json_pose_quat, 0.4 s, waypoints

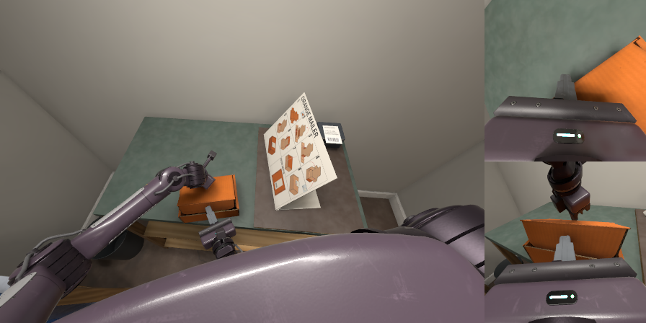R 380 32 113, 96 17 -20, 17 -98 0, 0. L 548 28 85, 50 -8 -86, -72 -60 -36, 0. Base. Head -16 56. Camera 121 -19 781, 54 -15 -83, -27 -96 0
{"right": {"position": [0.380, 0.032, 0.113], "rotation": [0.055, -0.773, -0.067, -0.628], "gripper": 0.000}, "left": {"position": [0.548, 0.028, 0.085], "rotation": [0.080, -0.858, 0.441, -0.251], "gripper": 0.000}, "base": [0.000, 0.000, 0.000], "head": [-0.278, 0.978]}

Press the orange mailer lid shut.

{"right": {"position": [0.379, 0.033, 0.109], "rotation": [0.056, -0.774, -0.067, -0.627]}, "left": {"position": [0.547, 0.029, 0.085], "rotation": [0.090, -0.850, 0.437, -0.280]}}
